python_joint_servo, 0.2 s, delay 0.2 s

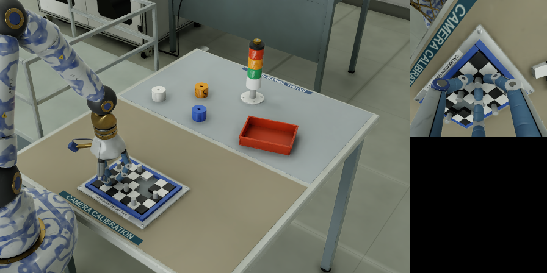R joints -43 24 -35 132 25 30 -37, 386 62 35, 0 -2 -100, 91 42 -1, 22, tips 0 -20 146, 16 9 147, -16 9 147. Torso joints 497. Base. Camera -196 -884 985, 57 57 -60, 72 -70 2
arm.servo_j([-0.748, 0.424, -0.608, 2.309, 0.443, 0.523, -0.638])
arm.gripper.move(0.022)
arm.move_thumb(0.000, -0.020, 0.146)
arm.move_index(0.016, 0.009, 0.147)
arm.move_middle(-0.016, 0.009, 0.147)
torso.move(0.497)
base.move(0.000, 0.000, 0.000)

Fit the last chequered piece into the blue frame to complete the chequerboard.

arm.servo_j([-0.773, 0.404, -0.632, 2.302, 0.417, 0.549, -0.607])
arm.gripper.move(0.028)
arm.move_thumb(0.000, -0.022, 0.146)
arm.move_index(0.019, 0.011, 0.147)
arm.move_middle(-0.019, 0.011, 0.147)
